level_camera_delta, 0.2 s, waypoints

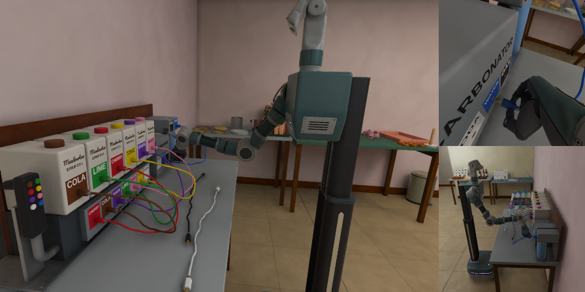R -257 416 1273, -43 90 -9, 8 14 99, 3, tips 18 33 107, 18 56 110, 7 45 63, -10 43 56, -22 41 51. Base. Camera 1290, 1 23 97, 100 -3 0

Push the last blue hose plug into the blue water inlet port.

R495498499500500500497t501520487i506476482m500500500r500499500l501499501 B500500500
